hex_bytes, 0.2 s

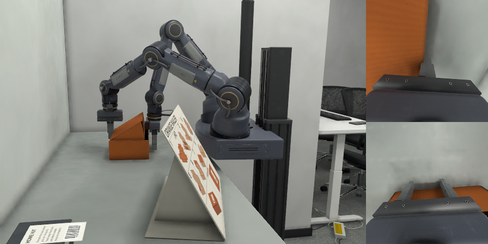R -131 399 1510, -1 100 0, 11 0 -99, 70. L -330 353 1489, -1 100 0, -99 -1 -11, 0. Base. Camera 422, 0 19 98, 100 -1 0

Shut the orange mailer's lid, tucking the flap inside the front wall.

8008008008008008005DD80183D744800800800FFF800800800
